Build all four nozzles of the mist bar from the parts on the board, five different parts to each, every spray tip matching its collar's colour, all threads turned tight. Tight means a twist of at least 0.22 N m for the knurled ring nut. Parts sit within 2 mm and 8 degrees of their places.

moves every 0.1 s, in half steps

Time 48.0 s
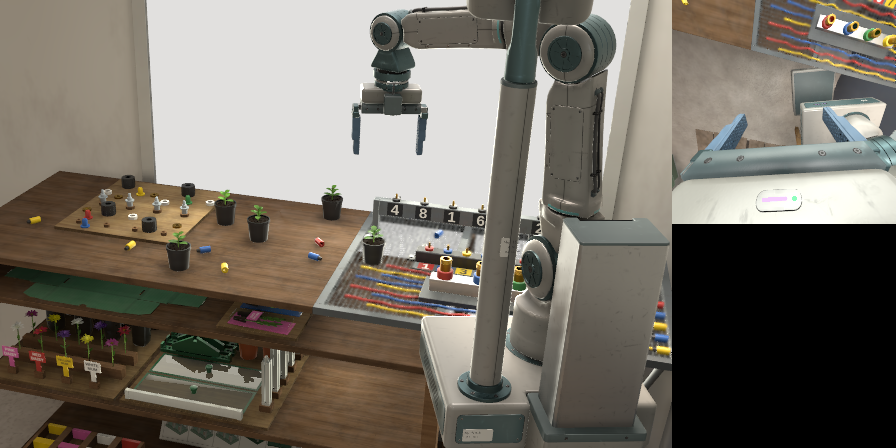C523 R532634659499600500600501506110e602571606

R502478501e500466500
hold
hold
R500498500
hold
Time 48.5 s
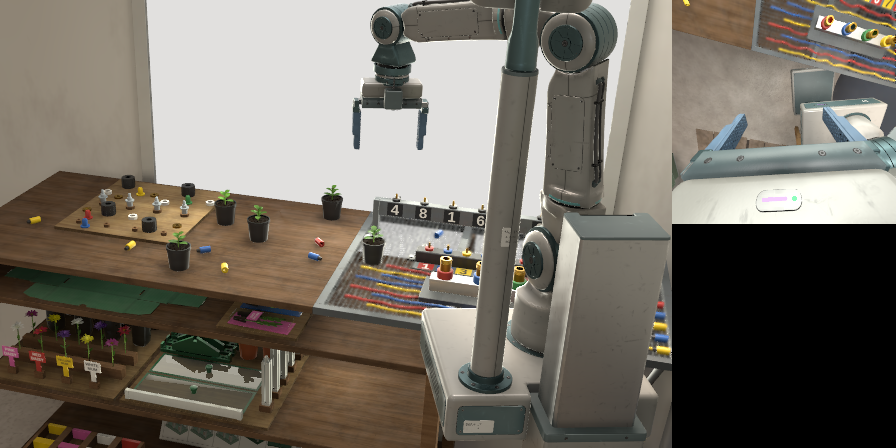C523 R532632659499600500600501506110e602566606

hold
B500500501
B502500508
B505500521
R500500500 B509500538
R498500499 B512501552
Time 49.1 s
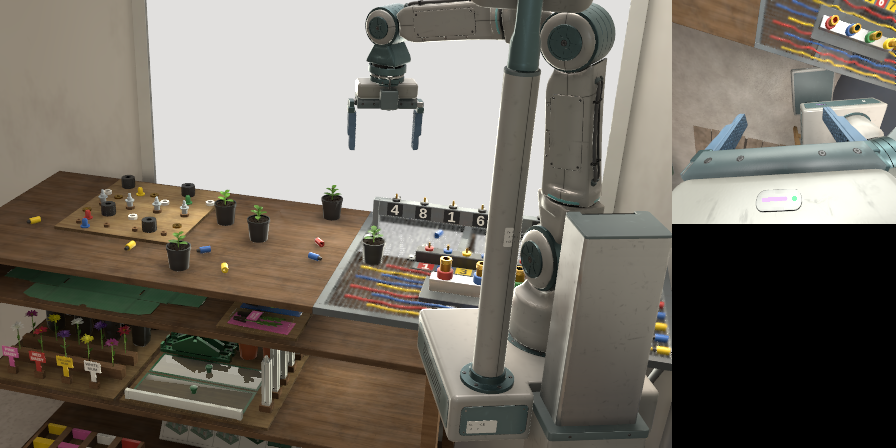C523 R529632657499600500599501512110e601566608

B515501563
B517501570
R500500500 B518501574
B518501576
B518501574
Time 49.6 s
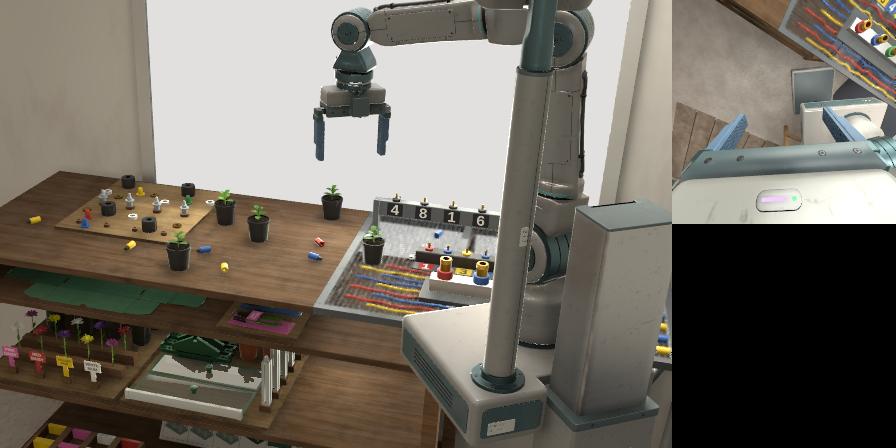C523 R514632645499600500594501533110e595566614

B517501569
B515501560
B511501548
B508500533
B504500517
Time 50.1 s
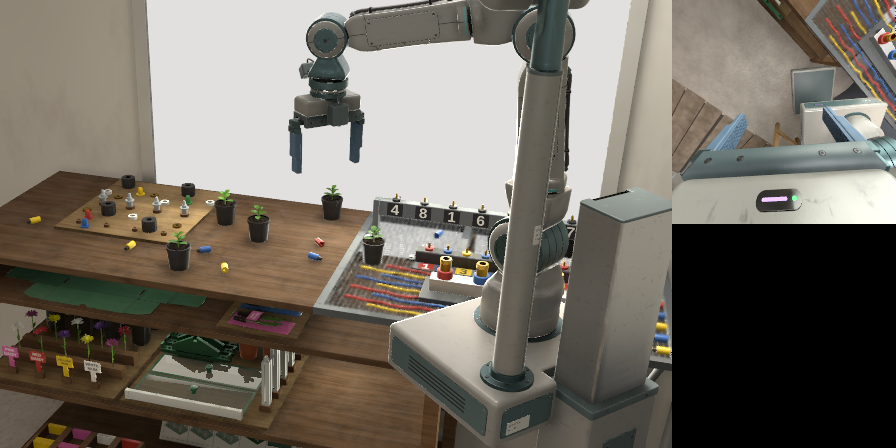C523 R503632630500600500584501554110e590566617

R501498503 B501500507
B498500510
B497500522
R501500498 B495500537
B493500549
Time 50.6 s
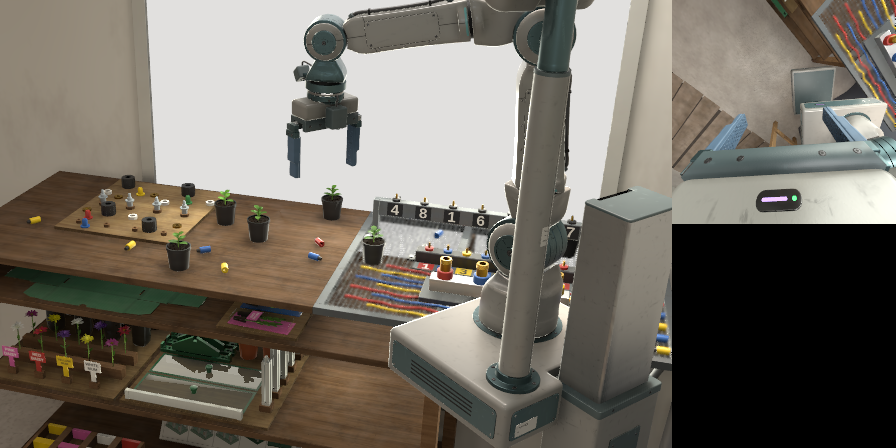C523 R502632623500600499581501559110e589566616

R501500498 B492500559
B491500567
B490500573
R500500500 B489499578
B489499581
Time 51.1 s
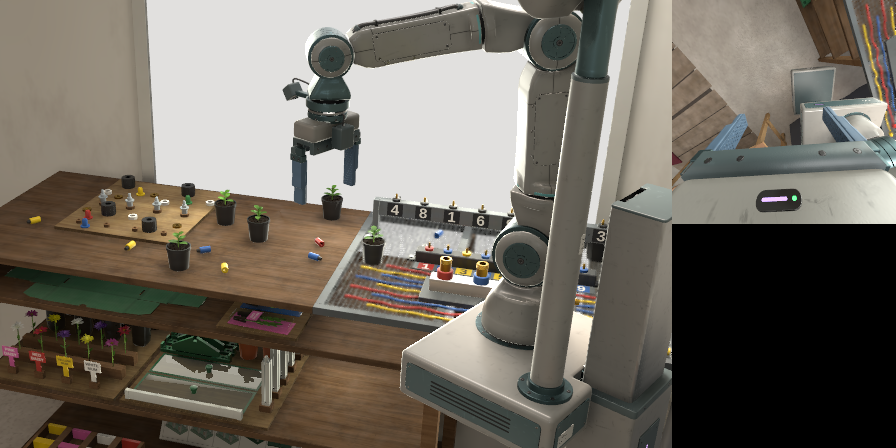C523 R504632598500600499566501575110e591566609

R501500498 B489499582
B489499580
B489499577
B490499572
B491500564
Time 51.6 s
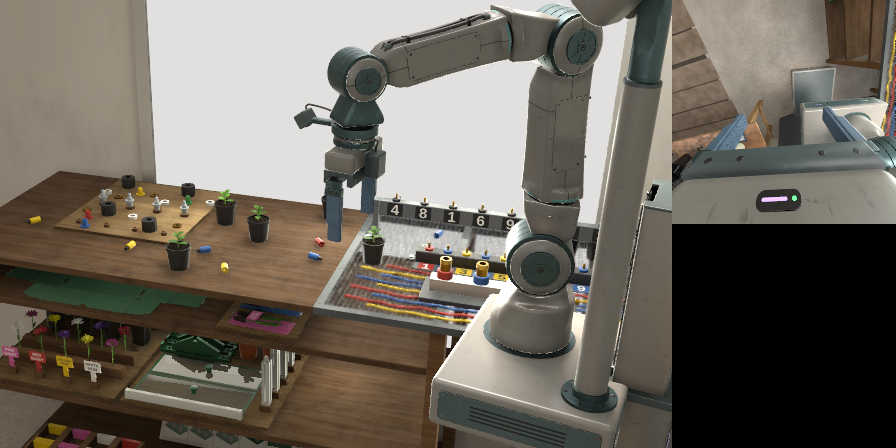C523 R516632563500600499540501592110e595566601

B492500555
B493500544
R499498502 B495500534
B497500521
R497500503 B499500509
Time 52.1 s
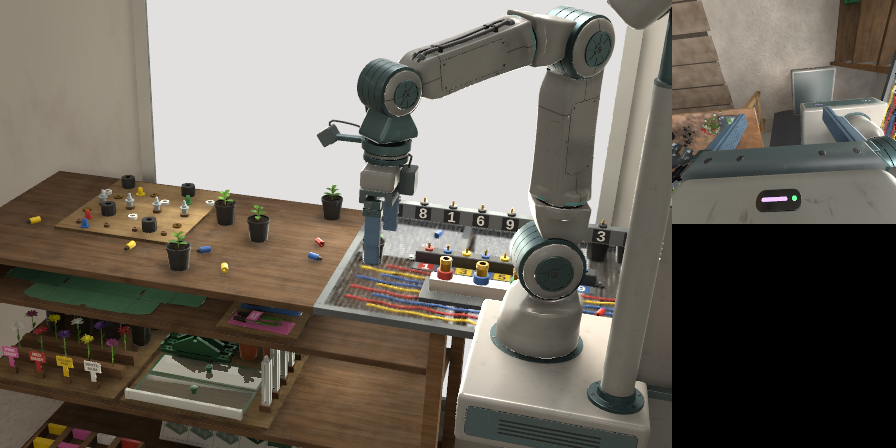C523 R526632548500600499526501597110e598566597

hold
hold
hold
hold
B501500500
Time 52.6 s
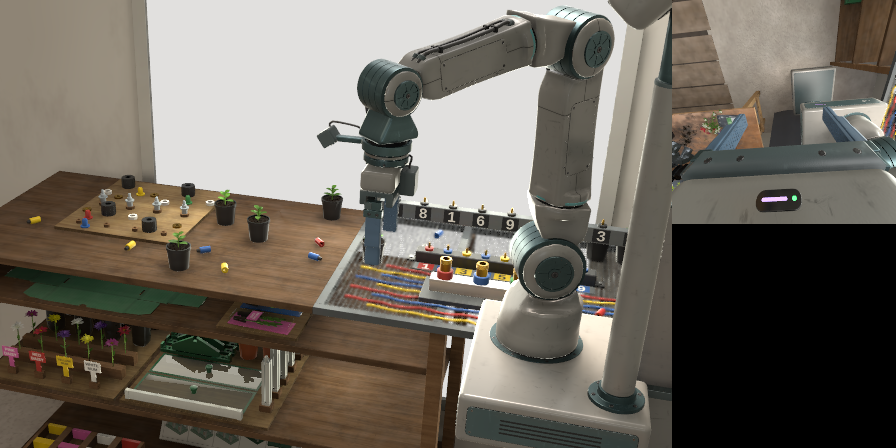C523 R525632548500600499526501597110e597566597

B510500500
B525500500
B540500500
B547500499
B544500499
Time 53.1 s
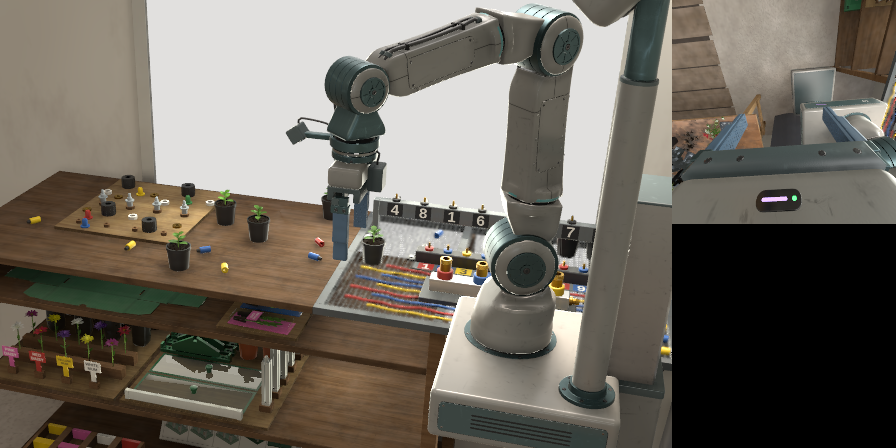C523 R511632552500600499525501597110e584566601

B532500499
B515500499
hold
B499500500
B501500501
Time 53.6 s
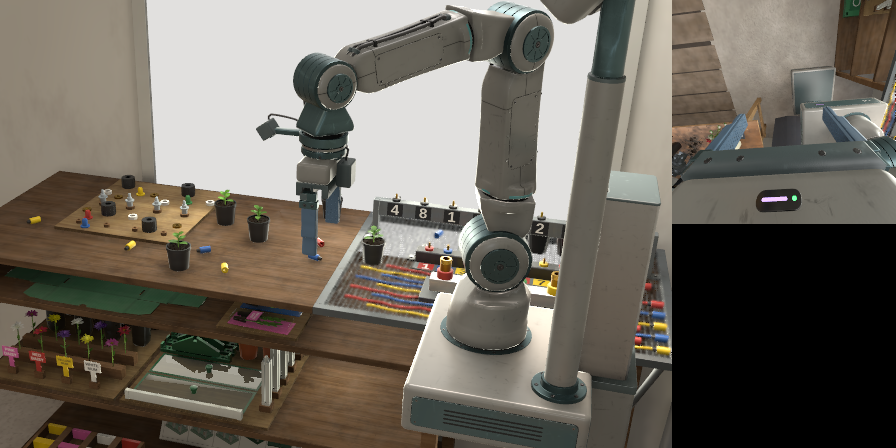C523 R504632554500600499526501597110e576566603

B503500501
B505500501
B506500500
B506500500
B507500500
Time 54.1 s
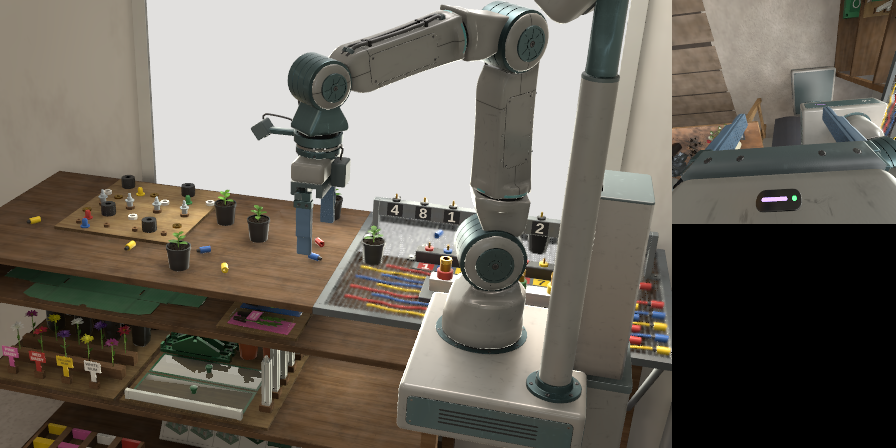C523 R501632555500600499526501597110e573566604

B508500500
B508500500
B508500500
B509500500
B510500500
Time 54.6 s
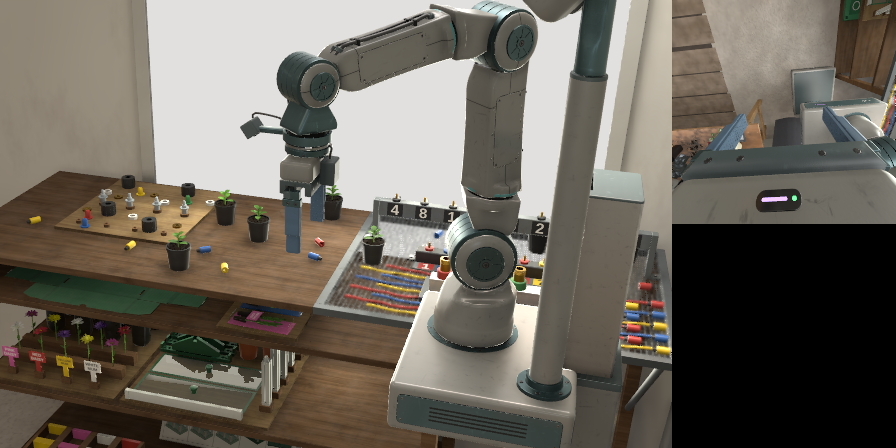C523 R497632556500600499526501597110e569566605

B511500500
B511500499
B511500499
B511500500
B511500500
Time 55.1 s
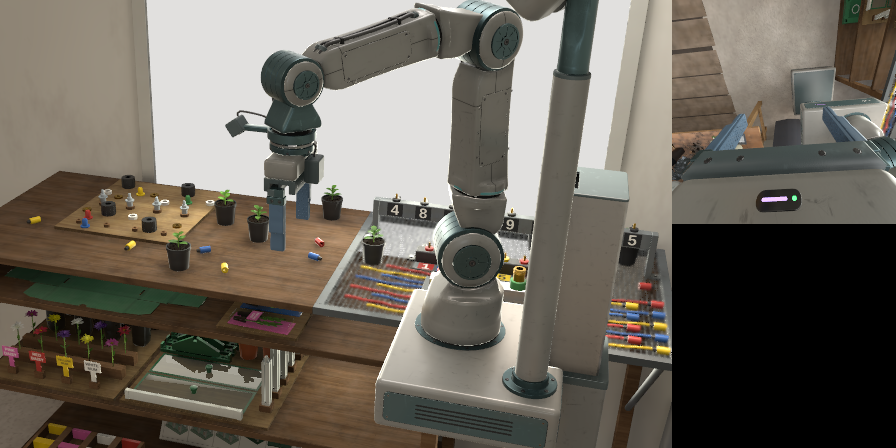C523 R491632557500600499526501597110e564566606

B511500500
B511500500
B511500500
B511500500
B511500500
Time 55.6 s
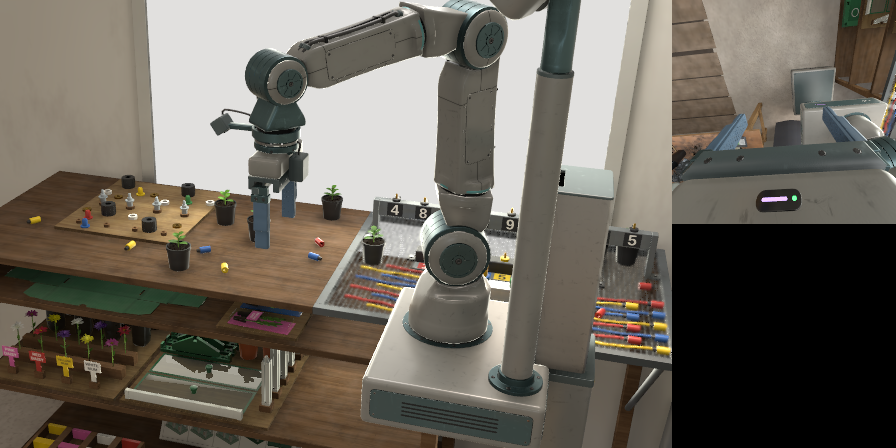C523 R486632559500600499526501597110e558566608

B510500500
B509500500
B508500500
B508500500
B508500500
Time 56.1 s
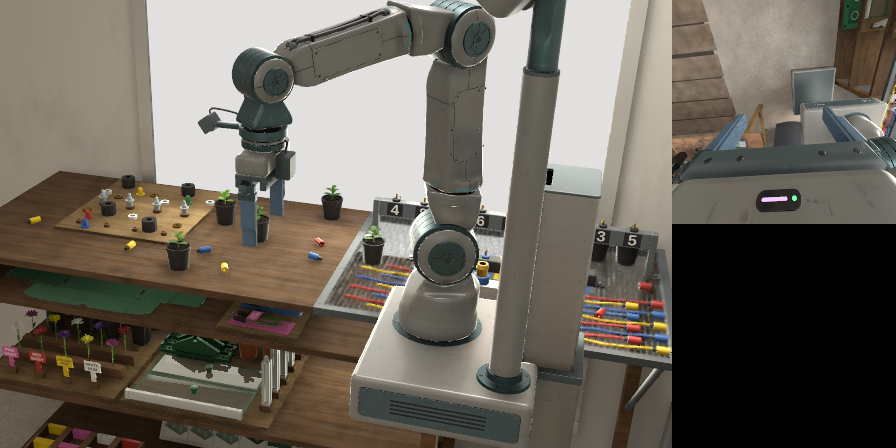C523 R482632560500600499526501597110e553566609

B507500500
B506500500
B505500500
B504500500
B503500500
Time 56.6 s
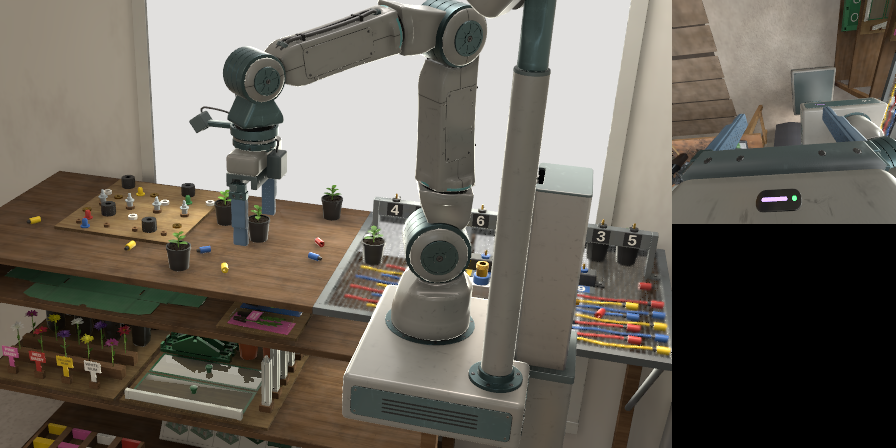C523 R478632561500600499526501597110e551566610

hold
B501500500
hold
hold
hold
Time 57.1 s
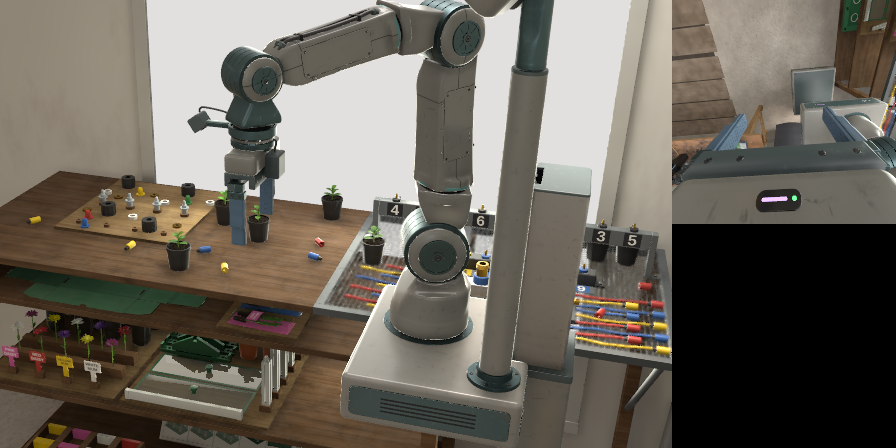C523 R478632561500600499526501597110e550566610

hold
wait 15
B498500504
B491500516
B482499535
B473499553
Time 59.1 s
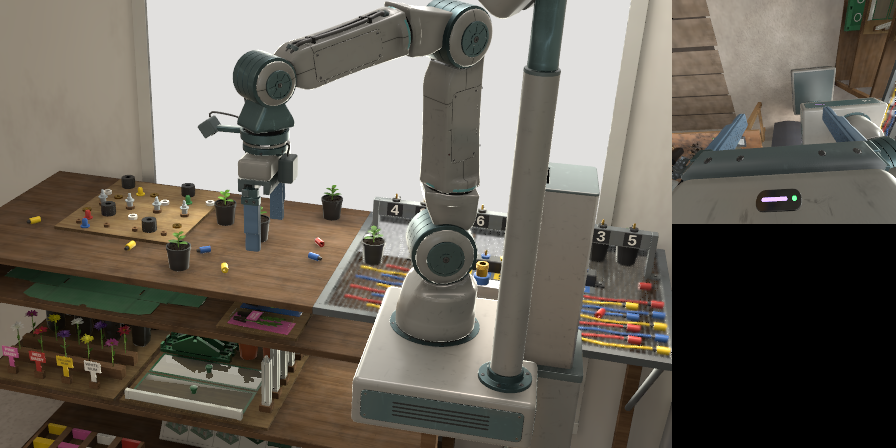C523 R485632554500600499520501598110e553566608

R506498496 B467498563
B465498564
R502500501 B468498561
B474499549
B482499533
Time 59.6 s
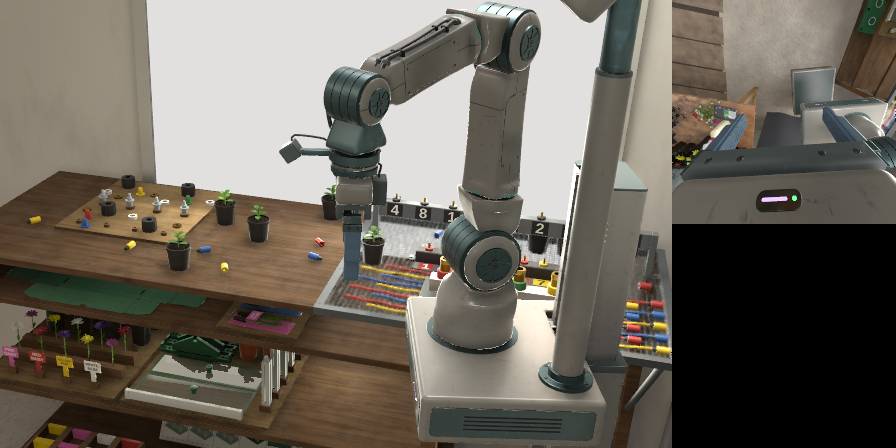C523 R516632536500600499499501600110e571566603

R495500502 B493500514
B504500503
B515500500
B524500503
R497500501 B534500507
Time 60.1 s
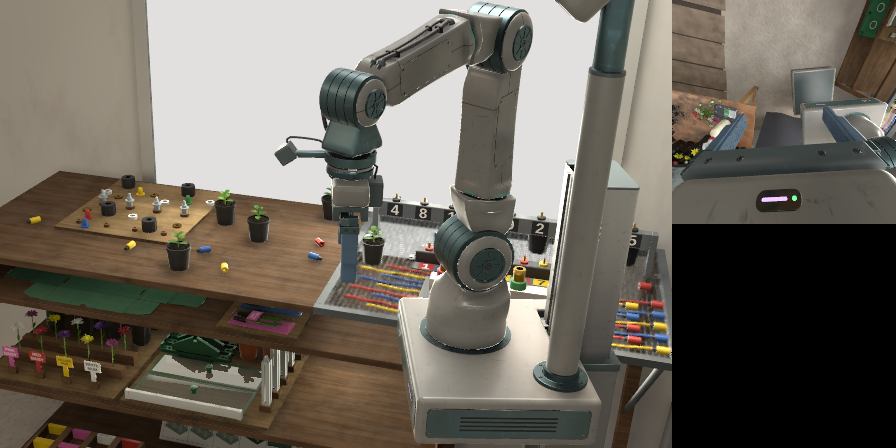C523 R511632534500600499497501600110e568566602

B543500510
B551500512
B557501514
B563501515
B567501515
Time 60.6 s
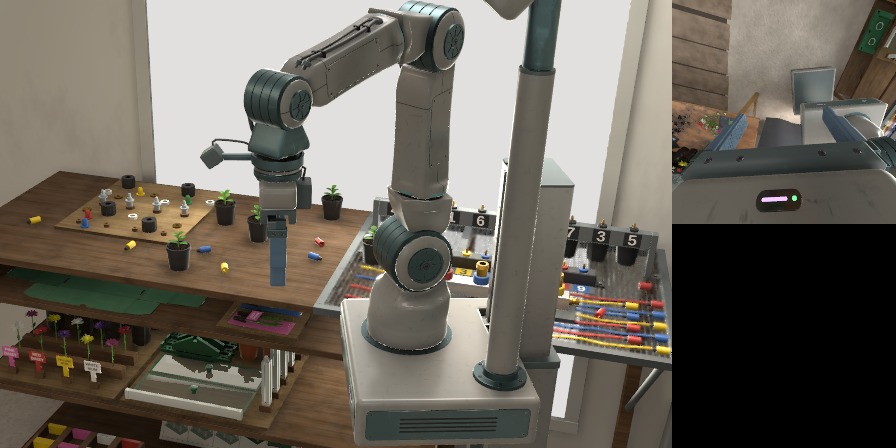C523 R486632530500600499492501600110e541566600

B570501513
B571501515
B571501515
B569501514
B566501514
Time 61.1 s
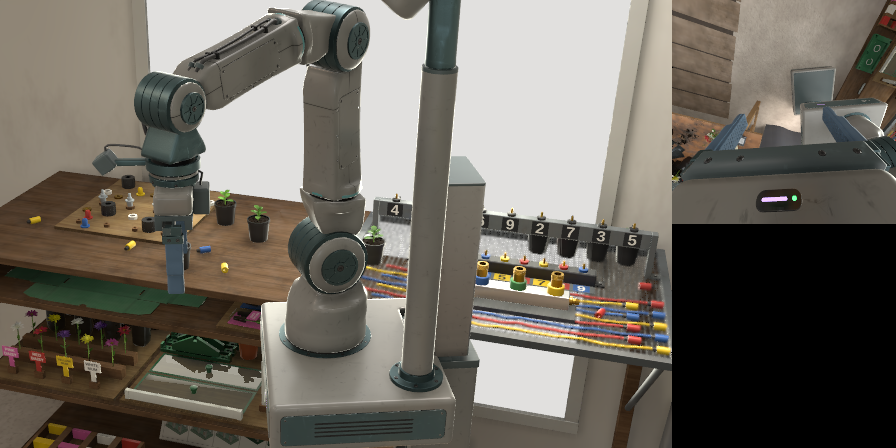C523 R453632523500600499487501599110e505566596

B561501513
B556501511
B549500509
B541500507
R502500501 B531500507
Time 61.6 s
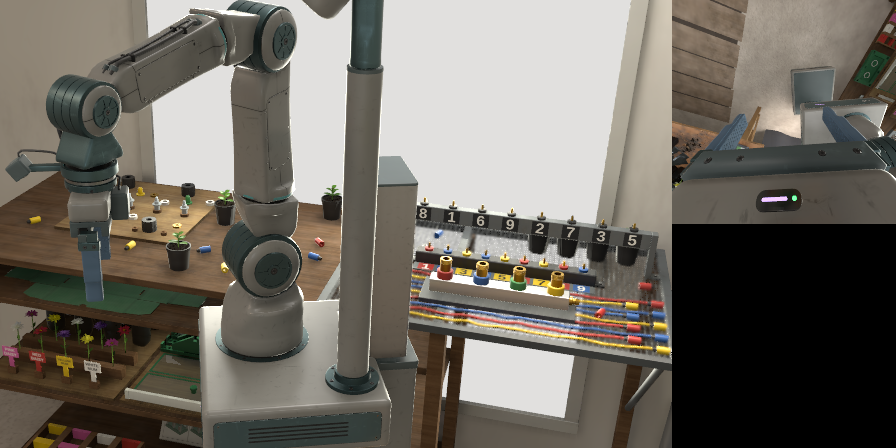C523 R431632517500600499484501599110e477566591

B521500506
B511500503
B504500499
B501500494
B501500487
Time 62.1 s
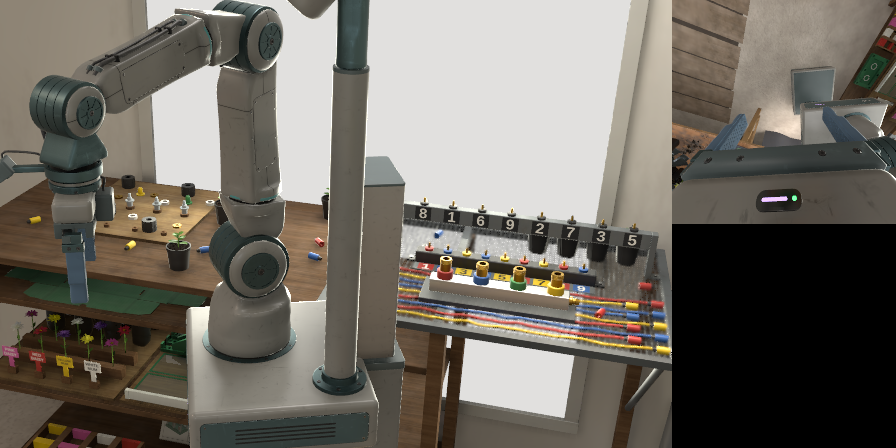C523 R426632515500600499483501599110e471566590

B503500480
R497500501 B504500473
B505500467
B505500461
B506500456
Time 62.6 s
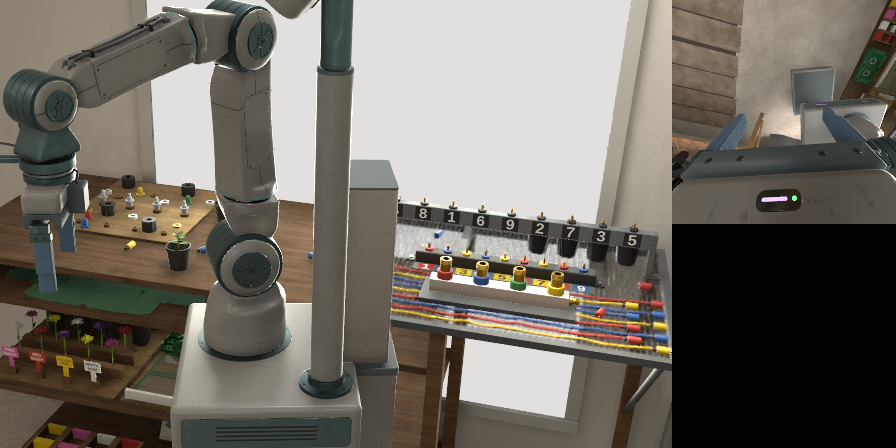C523 R415632523500600499495501600110e468566591

B507500451
B508500445
R499500502 B509500440
R499500502 B510500435
B510499431
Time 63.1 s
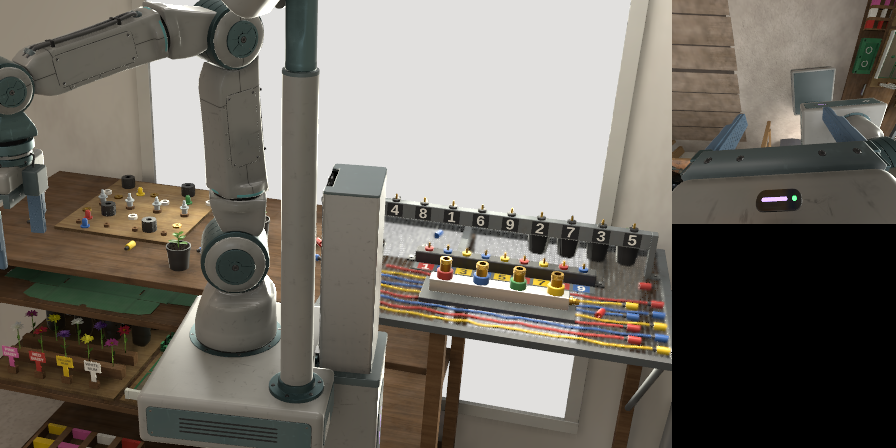C523 R398632537500600499513501599110e463566595

B511499426
B511499422
R499500502 B512499420
B512499417
B512499414
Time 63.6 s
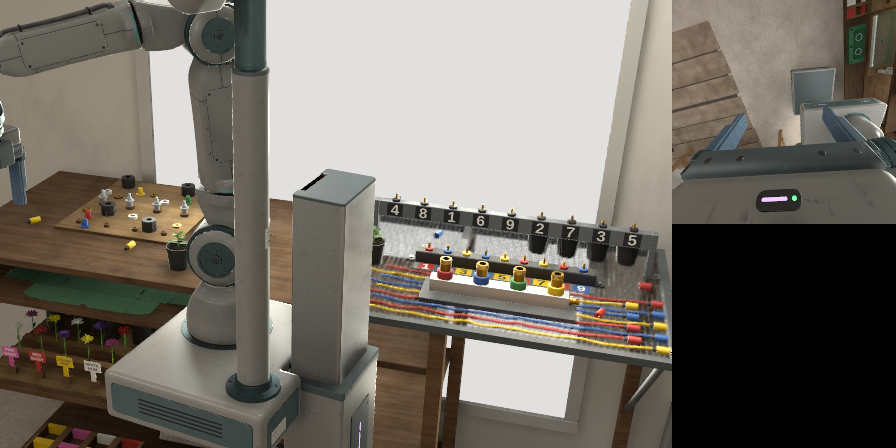C523 R378632564500600499540501592110e457566601

B512499412
B513499411
B513499411
B513499410
B513499410
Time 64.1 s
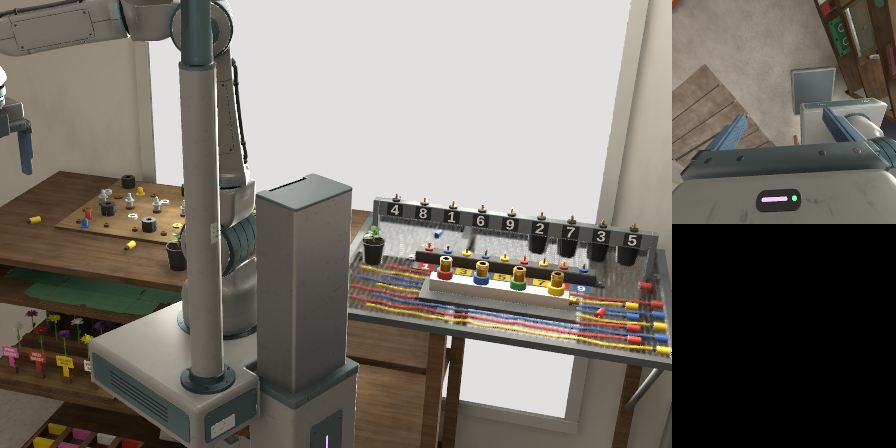C523 R365632604500600499569501572110e453566610

B513499411
B513499412
B513499414
B512499416
B512499418
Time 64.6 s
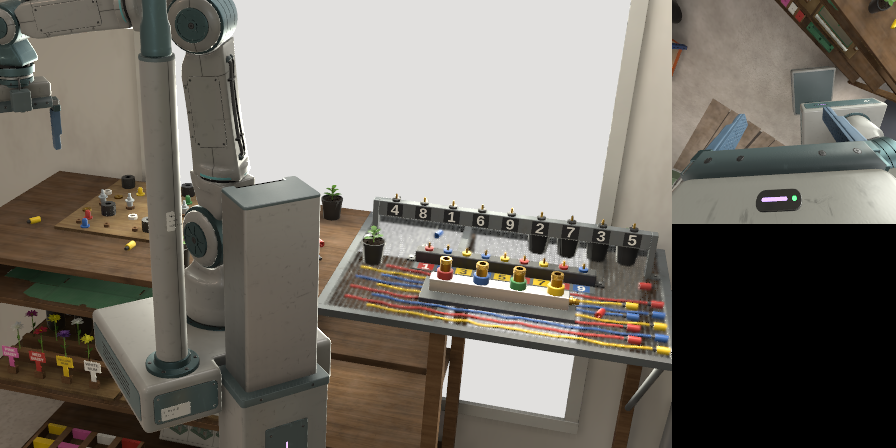C523 R366632641500600500588501547110e451566620

B511499421
B511499425
B510499430
B510499434
B509499439
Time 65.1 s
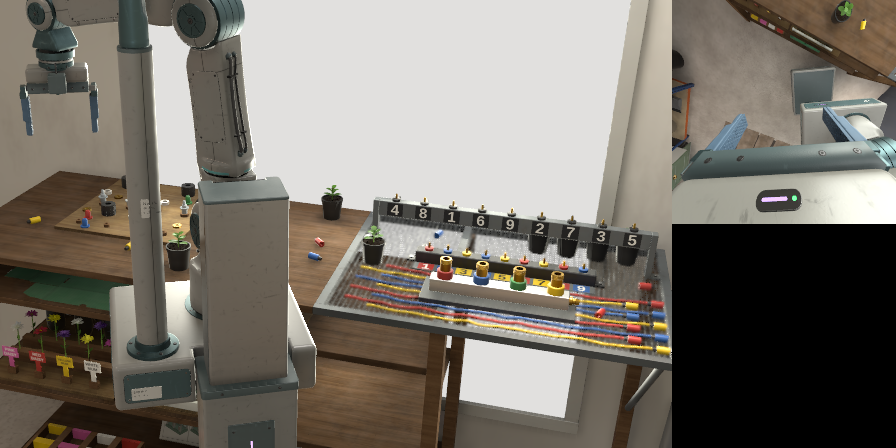C523 R376632670499600500597501523110e453566628

B508499444
B507499449
B507499455
B506499460
R498500499 B505499467
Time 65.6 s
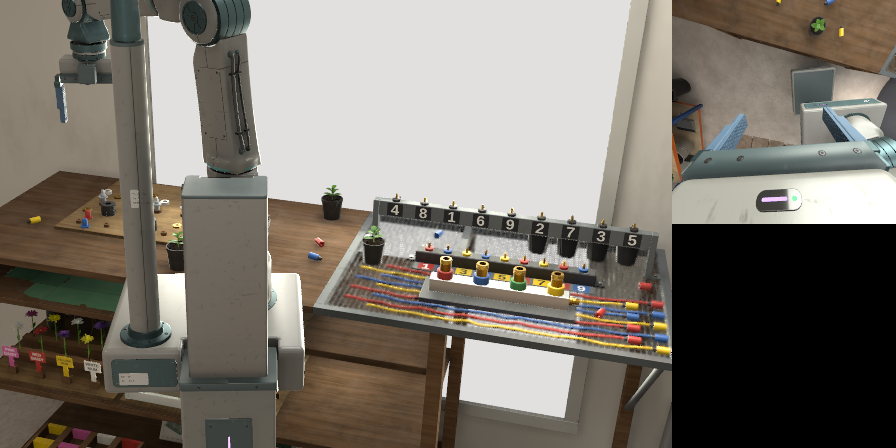C523 R386632688499600500600501506110e455566634

B504499473
B503499479
B502499485
R501500498 B501499492
hold
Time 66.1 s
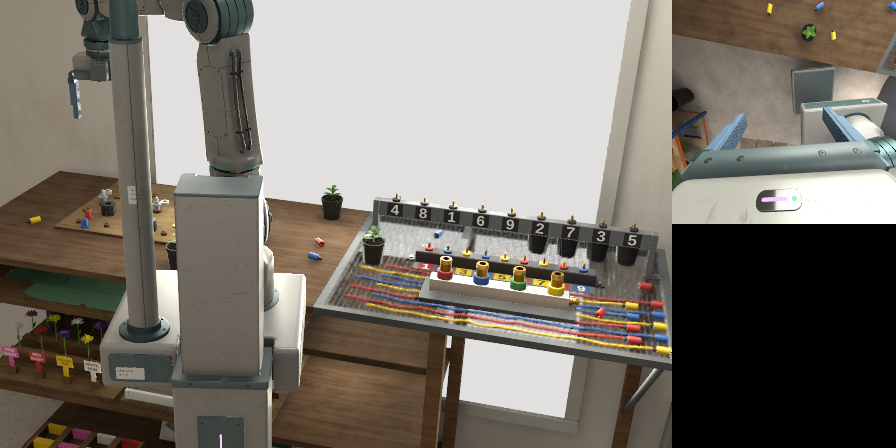C523 R390632693499600500600501500110e456566636

hold
hold
hold
B501500496
B506500483
B513500464
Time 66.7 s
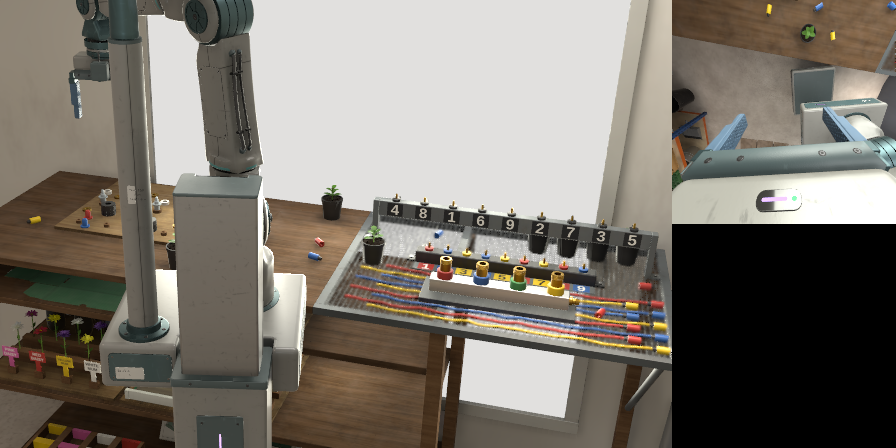C523 R391632694499600500600501498110e456566636

B519499448
R504502506 B522499441
B522499442
B520499450
B514500463
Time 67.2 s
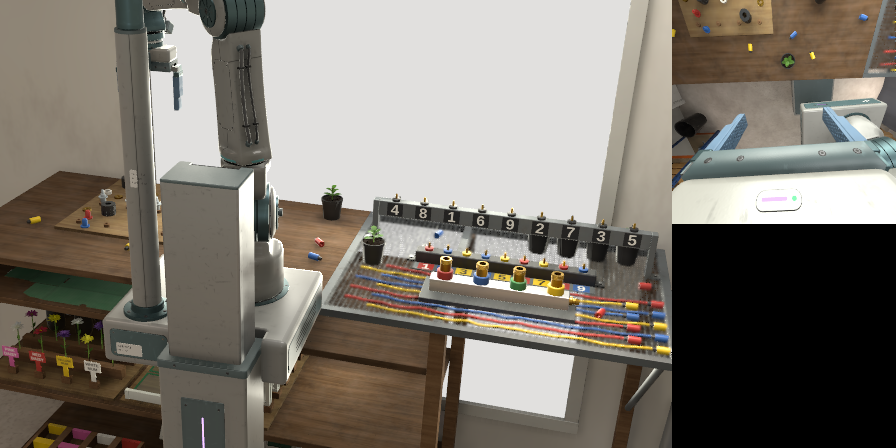C523 R408632716499600500598501480110e461566648

R498498499 B507500481
hold
R496498494
hold
hold
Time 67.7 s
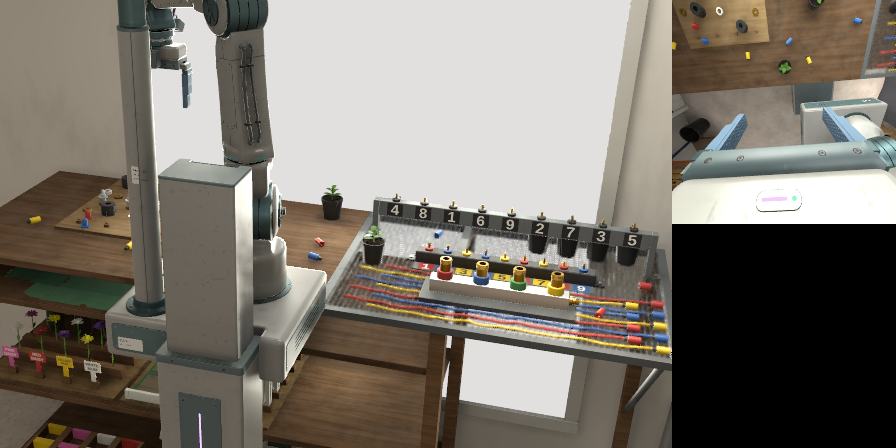C523 R412632721499600500597501475110e462566649

R501512515500500500460 B500500500
R499526530501500498460
R498546555501500498460
R496558571500500500460
R497566580500500500467
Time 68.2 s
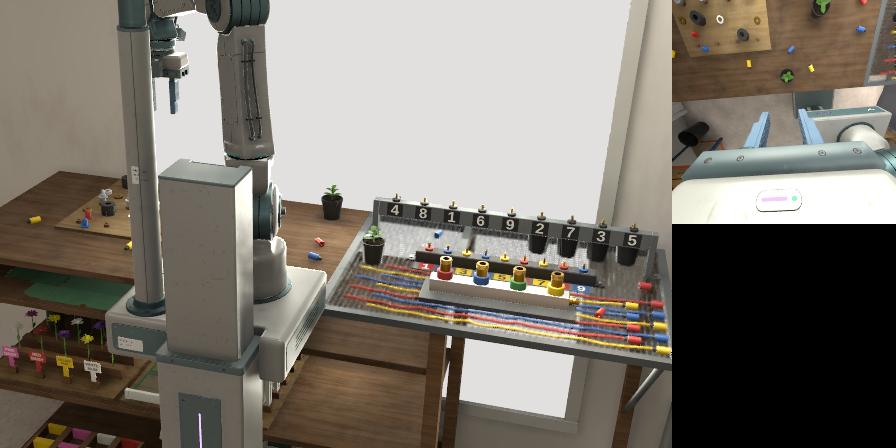C523 R411640731500600500597500475030e461567661

R497570582
R497570582
R497570582
R497568582
R497568582
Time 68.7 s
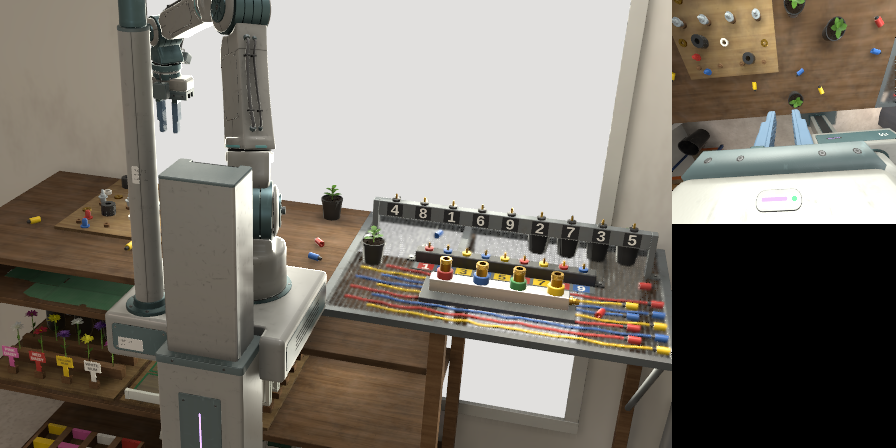C523 R410659753500600500597499475022e460575686

R497570582
R495570581
R497570582
R497568582
R497568580
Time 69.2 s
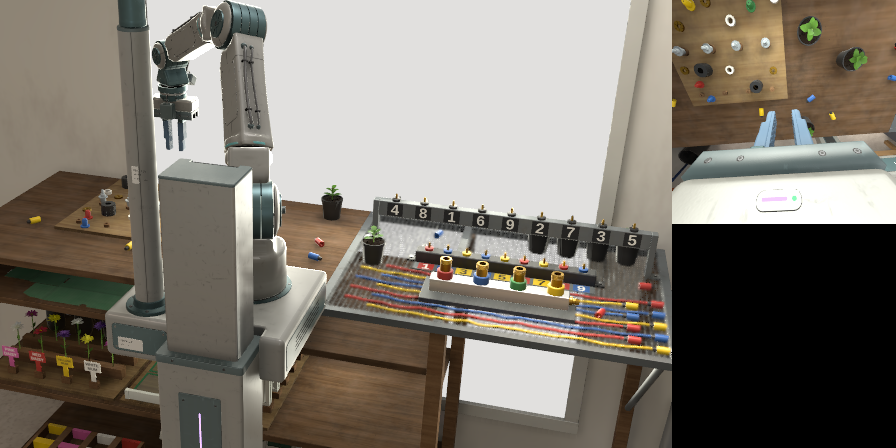C523 R409675773500600500597500475022e456589707

R497570580
R498574578
R498578574
R496582567
R496586561
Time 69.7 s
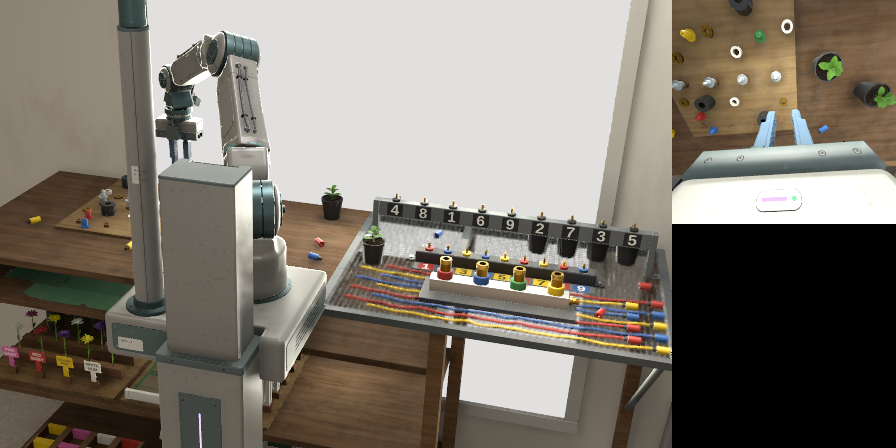C523 R408697795500600500597500475022e451608725

R497592548
R499592536e492574538
R500574522
R503552510
R499526502
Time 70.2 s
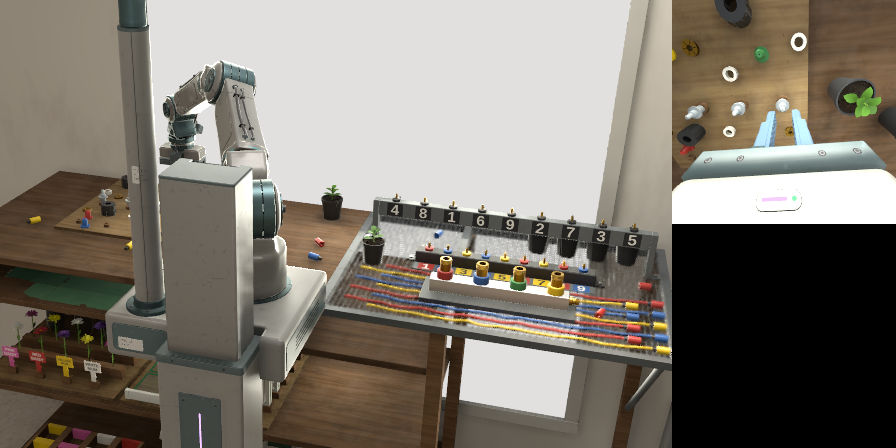C523 R408717803500600500597500475022e448625733

hold
hold
hold
hold
R500512500
R499524502
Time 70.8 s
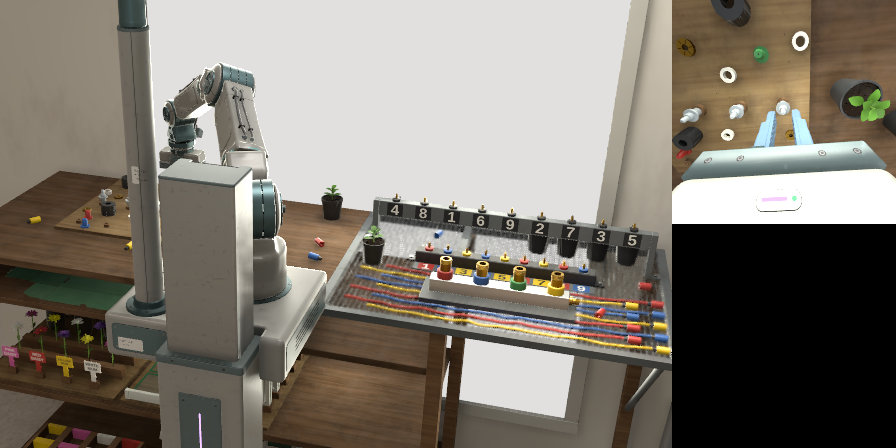C523 R408720803500600500597500475022e448626733

R499528502
R499522502
hold
hold
R501500498
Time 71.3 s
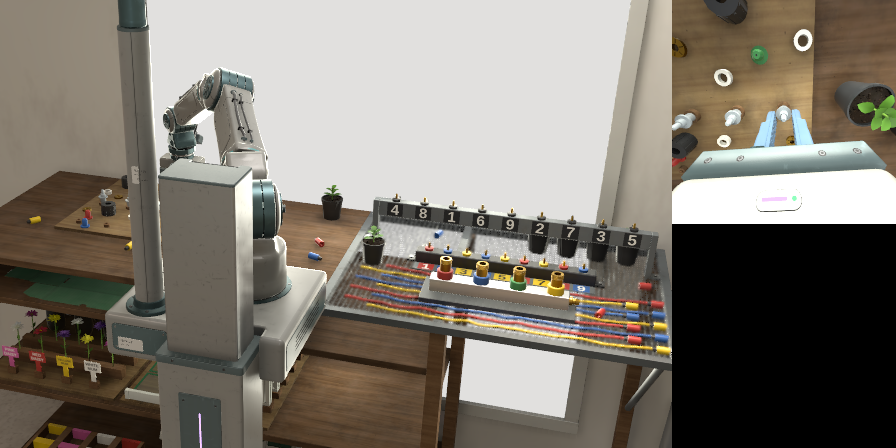C523 R408724804500600500597500475022e448629734

R501500498
R500500500500500500478
hold
hold
hold
hold
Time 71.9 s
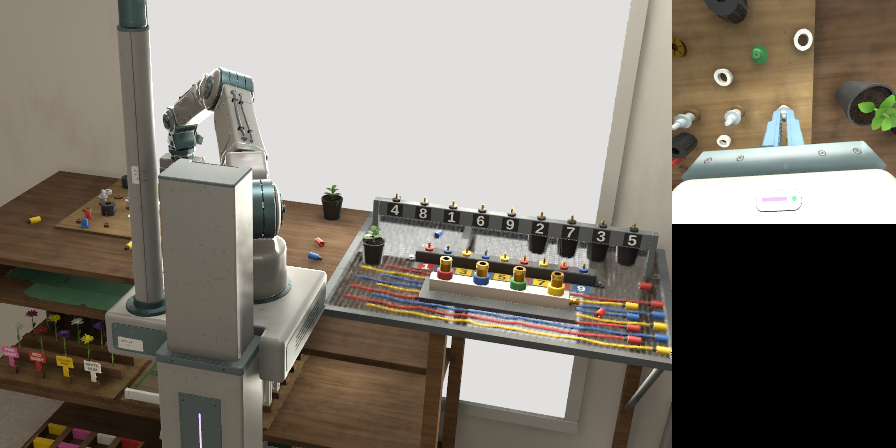C523 R408724804500600500597500475007e448629734

hold
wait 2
R500484500
R502466501
R503438499
R506416496
